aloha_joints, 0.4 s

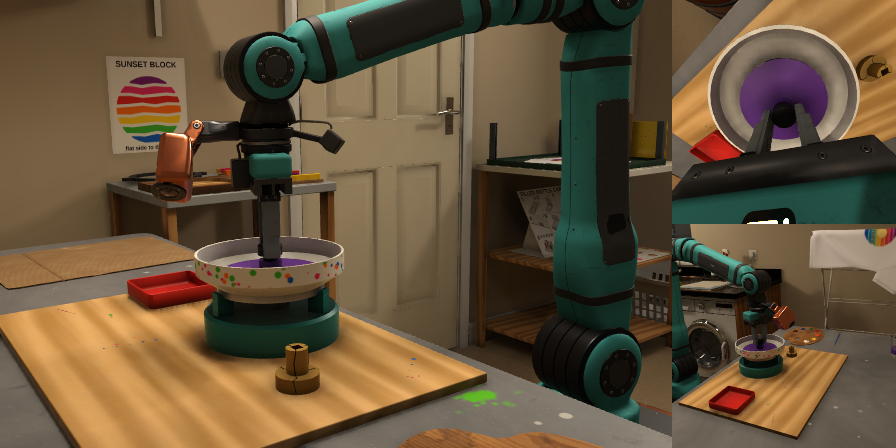R joints 32 -3 110 0 73 12, 531 -297 132, 0 0 -100, 70 71 0, 31. Camera 1222 253 316, -83 -54 -18, -54 84 -2
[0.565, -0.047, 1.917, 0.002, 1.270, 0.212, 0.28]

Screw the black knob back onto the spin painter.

[0.565, -0.046, 1.917, 0.002, 1.272, 0.211, 0.43]
